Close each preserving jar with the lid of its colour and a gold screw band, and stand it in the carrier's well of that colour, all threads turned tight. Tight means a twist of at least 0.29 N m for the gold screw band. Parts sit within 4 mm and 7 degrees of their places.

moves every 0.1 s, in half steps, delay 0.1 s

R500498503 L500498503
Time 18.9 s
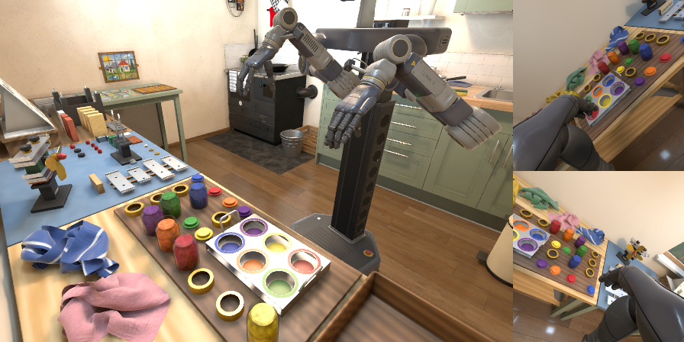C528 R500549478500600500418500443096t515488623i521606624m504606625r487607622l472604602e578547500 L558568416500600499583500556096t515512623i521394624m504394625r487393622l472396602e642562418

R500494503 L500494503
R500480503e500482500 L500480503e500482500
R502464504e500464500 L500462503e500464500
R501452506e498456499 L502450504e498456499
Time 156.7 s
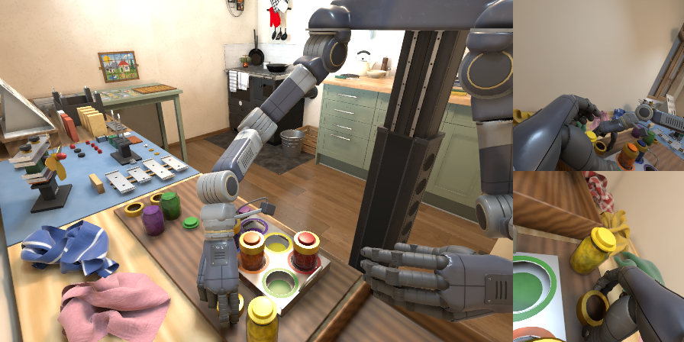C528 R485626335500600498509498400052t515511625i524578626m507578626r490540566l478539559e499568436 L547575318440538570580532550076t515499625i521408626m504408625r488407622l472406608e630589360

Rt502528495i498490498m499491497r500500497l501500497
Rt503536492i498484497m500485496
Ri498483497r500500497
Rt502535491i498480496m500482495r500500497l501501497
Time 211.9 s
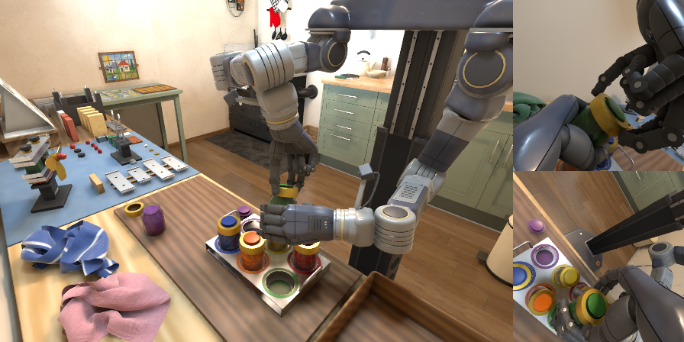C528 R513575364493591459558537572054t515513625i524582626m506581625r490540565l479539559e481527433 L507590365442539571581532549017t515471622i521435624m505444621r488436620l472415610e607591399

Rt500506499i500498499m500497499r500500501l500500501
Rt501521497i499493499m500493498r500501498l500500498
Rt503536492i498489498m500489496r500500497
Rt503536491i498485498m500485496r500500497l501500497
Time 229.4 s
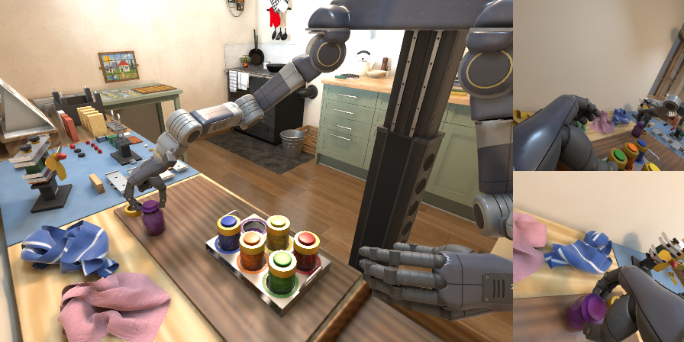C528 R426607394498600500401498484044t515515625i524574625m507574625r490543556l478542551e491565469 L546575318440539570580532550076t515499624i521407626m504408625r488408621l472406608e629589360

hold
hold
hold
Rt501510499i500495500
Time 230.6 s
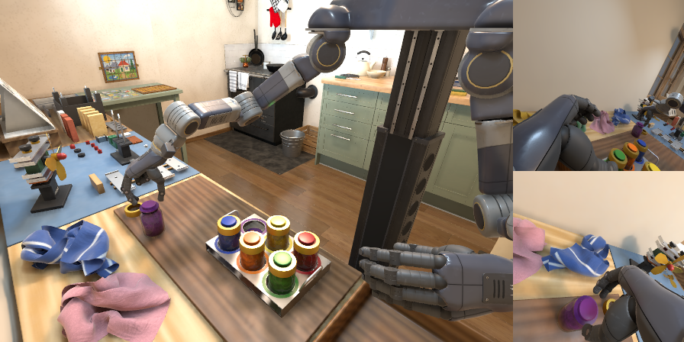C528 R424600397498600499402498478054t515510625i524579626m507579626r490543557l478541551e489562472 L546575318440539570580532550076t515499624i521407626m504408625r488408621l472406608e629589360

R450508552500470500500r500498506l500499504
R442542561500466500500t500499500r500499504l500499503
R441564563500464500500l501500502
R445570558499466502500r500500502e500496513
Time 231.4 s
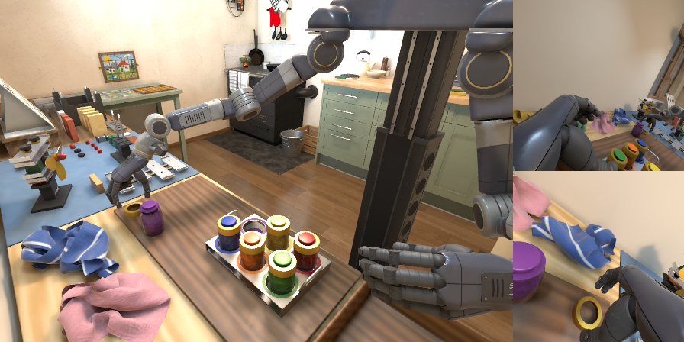C528 R403619417499600498420498440068t515505625i524588626m507588626r490540564l479540558e489560477 L546575318440539570580532550076t515499624i521407626m504408625r488408621l472406608e629589360

R500502503502498501500
hold
hold
R502510501
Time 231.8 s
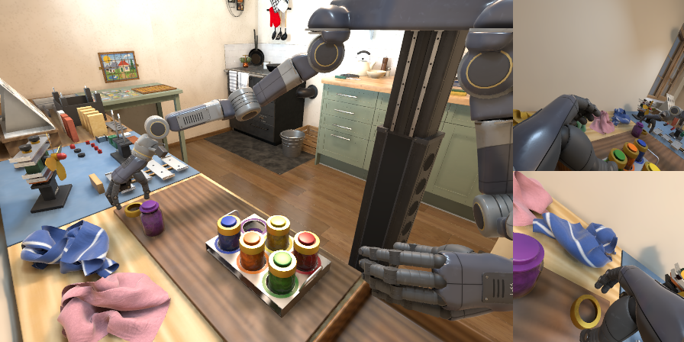C528 R403619418499600499421498439068t515505625i524588626m507588626r490540566l479540560e489560477 L546575318440539570580532550076t515499624i521407626m504408625r488408621l472406608e629589360

R502522501
R503526500
R503522500
R503516500
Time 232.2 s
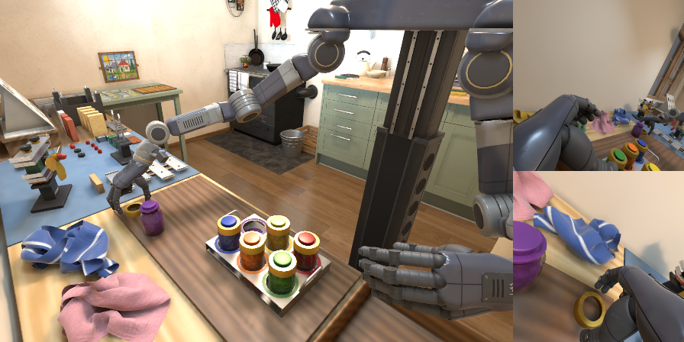C528 R403624418499600499421498439068t515505625i524588626m507588626r490540566l479540560e489561475 L546575318440539570580532550076t515499624i521407626m504408625r488408621l472406608e629589360

R502510501t500502500i500497500m500496500
R502504501t500510500i500489500m500488500
R504502501i500489500m500488500
Rt500509500i500489500m500487500
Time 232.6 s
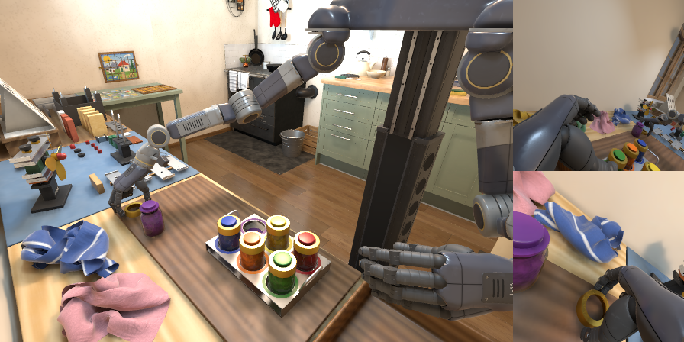C528 R403626418499600499421498439056t515510625i524581626m507581626r490540566l479540560e489562474 L546575318440539570580532550076t515499624i521407626m504408625r488408621l472406608e629589360

R502498501t500499499i500500499m500499499
Rt500513499i499495499m500494498r500500499l500500499
Rt502528495i499490498m499490496r500500497l500500497
Rt502536492i498485497m499484495l501500497
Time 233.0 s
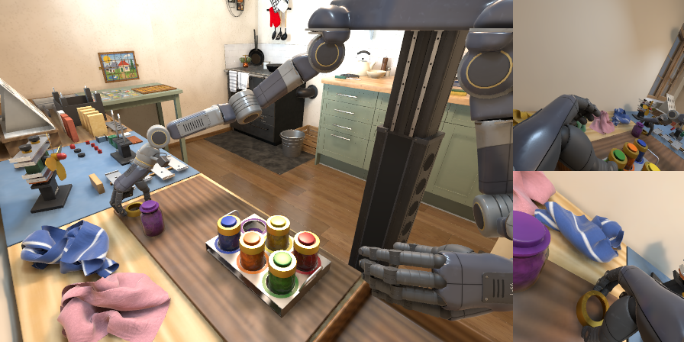C528 R403627418499600499421498439052t515512625i524578625m507578625r490540565l478540559e489562474 L546575318440539570580532550076t515499624i521407626m504408625r488408621l472406608e629590360

Rr500500497
Rt502535491i498481496m500481494r500500497l501501498
Ri499481497l500500498
R502490501r500500497l500500498
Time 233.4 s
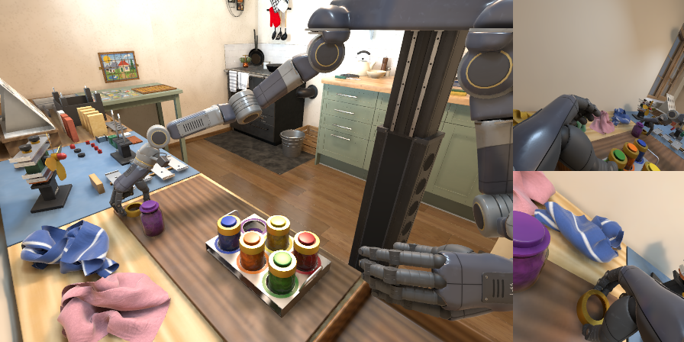C528 R403627418499600499421498439050t515513624i524578625m506578625r490540561l479540555e489562474 L546575318440539570580532550076t515499624i521407626m504408625r488408621l472406608e629589360

R503476500r500500497l500500498
R506456499500498500500
R509438495500494500500r500501497l500501498
R523426478501482498500e489476517
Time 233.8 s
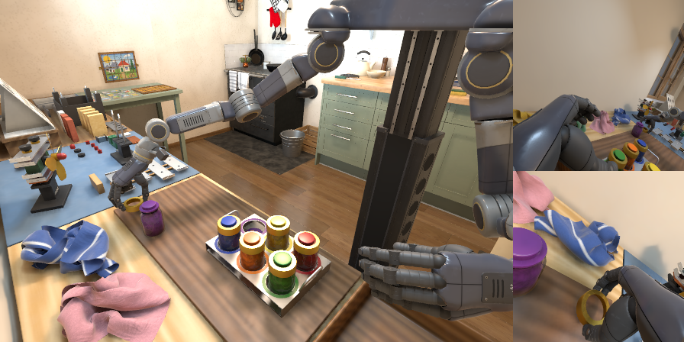C528 R403618417498600499422498438050t515513624i524578625m507578625r491540558l479540553e489561477 L546575318440539570580532550076t515499624i521407626m504408625r488408621l472406608e629589360

R541418459503466497500
R559416440507450495500r499501499l500501498
R572422425509438492500
R573444420512438492500
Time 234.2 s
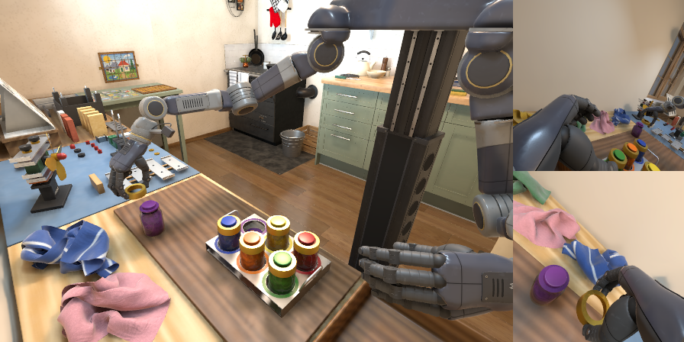C528 R415600405502600504448504414050t515513624i524578625m507578625r490542557l478542551e485554476 L546575318440539570580532550076t515499624i521407626m504408625r488408621l472406608e629589360

R567468428515444491500t503535491r500502499
R549490450514458493500e480468452
R530502470510476498500
R515504489504490498500
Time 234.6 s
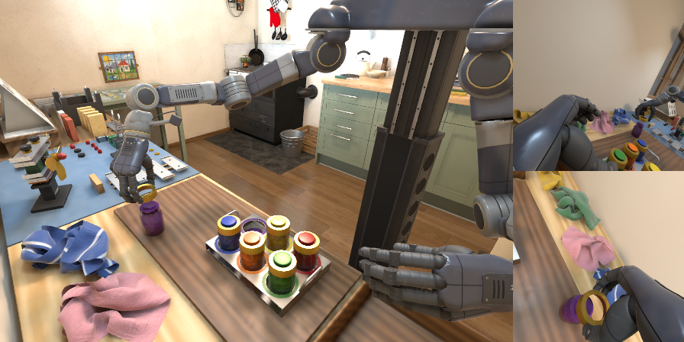C528 R426597393503599514478515404050t515513624i524578625m507578625r490543556l478542551e481548467 L546575318440539570580532550076t515499624i521407626m504408625r488408621l472406608e629590360

hold
hold
R500498503500500500500
R502500501
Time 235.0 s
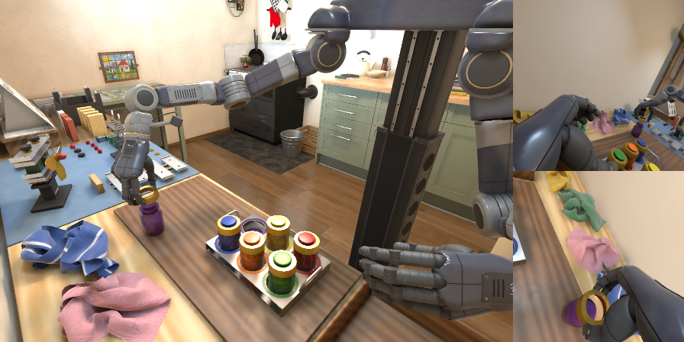C528 R426597393504599515480515403050t515513624i524578625m507578625r490543556l478542550e481548467 L546575318440539570580532550076t515499624i521407626m504408625r488408621l472406608e629590360

R500510500
R497520500
R497524500502500501500
R500524500
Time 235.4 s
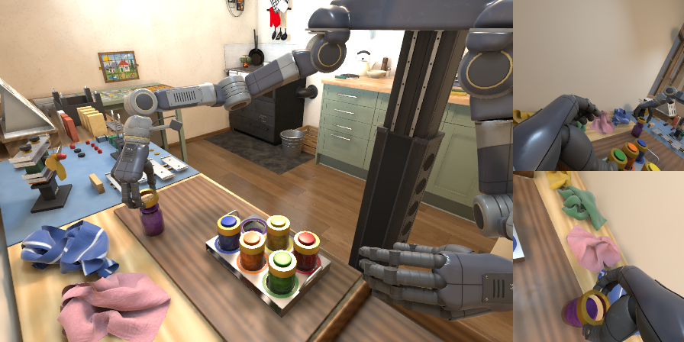C528 R426601393503599515480516403050t515513624i524578625m507578625r490543556l478542550e481549465 L546575318440539570580532550076t515499624i521407626m504408625r488408621l472406608e629590360

R502520501
R503516503
R504508508
R503504513497500500500
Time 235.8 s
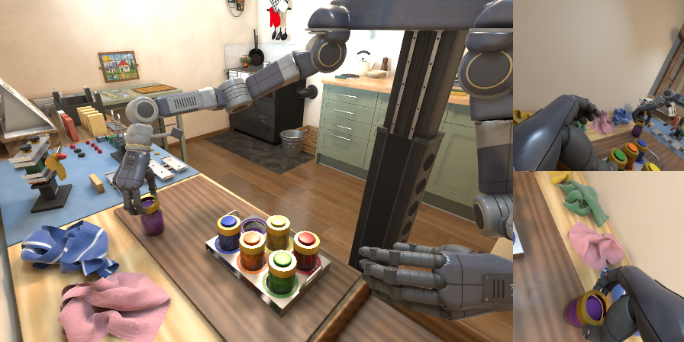C528 R426605393503599516480516403050t515513624i524578625m507578625r490543556l478542550e482550465 L546575318440539570580532550076t515499624i521407626m504408625r488408621l472406608e629590360

R504502511490500502500
R504502508483500504500
R504502508478500505500
R502504507479500504500
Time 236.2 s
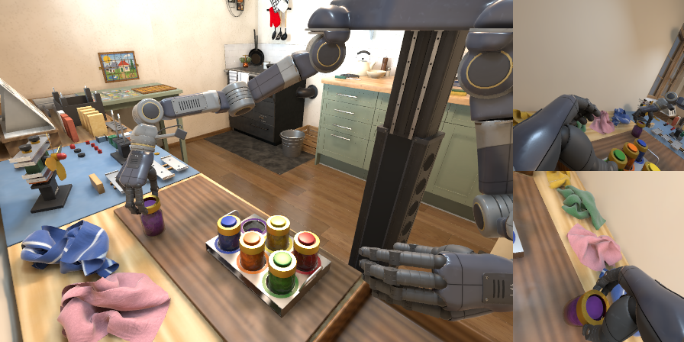C528 R426606394501600507479507402050t515513624i524578625m507578625r490543556l478542550e484554469 L546575318440539570580532550076t515499624i521407626m504408625r488408621l472406608e629590360

R502506504487500503500
R501506498
R501504498
hold
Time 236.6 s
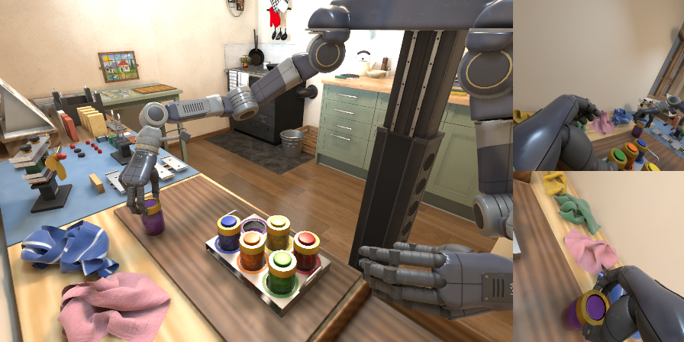C528 R426607394499600498479498402050t515513624i524578625m507577625r490543556l478542550e487559472 L546575318440539570580532550076t515499624i521407626m504408625r488408621l472406608e629589360

hold
R503502500500502500500
R503504500500506500500t504536491m499482495
R502504501500526500500
R502506504501558498500
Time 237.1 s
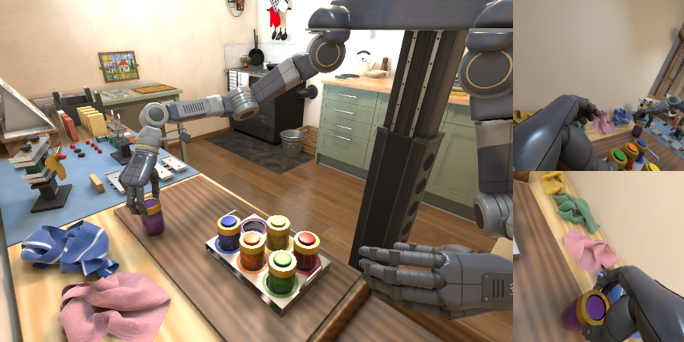C528 R426607394499600499475498403050t515513624i524578625m506577625r490543556l478542550e487560473 L546575318440539570580532550076t515499624i521407626m504408625r488408621l472406608e629589360

R502508504500578500500
R503508503500584500500
R503506503500586500500
R503508503500586500500
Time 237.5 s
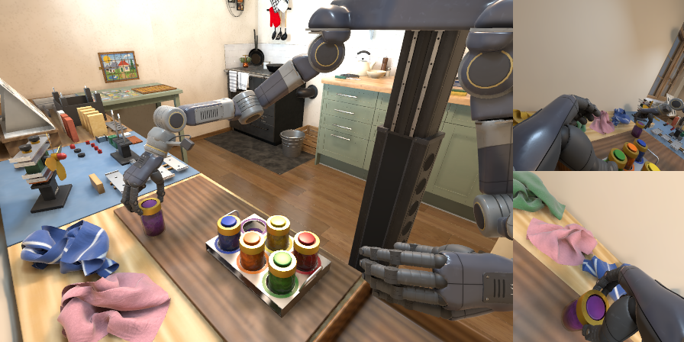C528 R426607395499600499427499432050t515513624i524578625m506577625r490543556l478542550e492565475 L546574318440539570580532550076t515499624i521407626m504408625r488408621l472406608e629589360

R503508503500586500500
R503508503500588500500
R502508501503588500500
R502508501503586500500
